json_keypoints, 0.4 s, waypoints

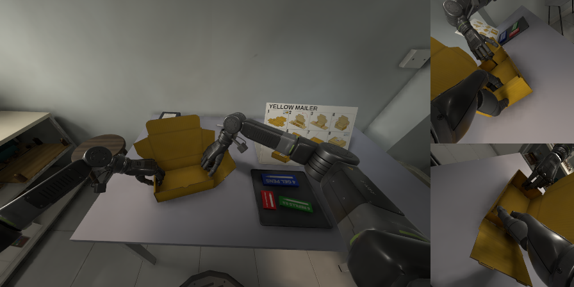R 519 -155 61, 2 -24 -97, -4 97 -24, 0, tips 65 95 79, 22 81 105, 5 84 111, -13 79 106, -32 69 91. L 510 114 42, 1 -20 -98, -3 98 -20, 4, tips 16 -36 123, 23 -54 123, 4 -54 122, -10 -44 58, -21 -40 53. Base. Head -15 36. Camera 132 -21 563, 72 -21 -67, -25 -97 3
{"right": {"points": [516.8, -125.5, 177.2, 519.3, -164.2, 63.3, 518.5, -144.8, 58.4], "thumb": [64.7, 95.4, 79.4], "index": [22.2, 81.1, 105.2], "middle": [4.7, 84.0, 110.8], "ring": [-13.3, 78.7, 105.9], "little": [-31.6, 69.0, 91.4]}, "left": {"points": [508.9, 137.3, 160.2, 509.8, 125.3, 40.2, 510.5, 102.3, 44.8], "thumb": [16.1, -35.7, 122.8], "index": [23.0, -54.5, 122.8], "middle": [3.6, -54.1, 122.2], "ring": [-10.0, -44.2, 57.6], "little": [-21.2, -40.2, 52.5]}, "base": [0.0, 0.0, 0.000], "head": [-0.254, 0.621]}

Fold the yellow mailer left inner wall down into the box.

{"right": {"points": [516.1, -125.1, 171.0, 517.6, -166.0, 57.8, 516.8, -146.7, 52.6], "thumb": [64.6, 96.1, 79.7], "index": [23.2, 81.1, 105.2], "ring": [-14.1, 80.4, 106.7], "little": [-31.6, 68.9, 91.4]}, "left": {"points": [507.9, 124.1, 138.0, 508.1, 123.0, 17.6, 508.9, 103.1, 19.5], "thumb": [19.2, -65.2, 108.8], "index": [21.0, -45.5, 118.8], "middle": [5.6, -44.1, 117.2], "ring": [-10.0, -43.7, 56.5], "little": [-20.9, -40.4, 51.8]}, "base": [0.0, -0.1, 0.000]}
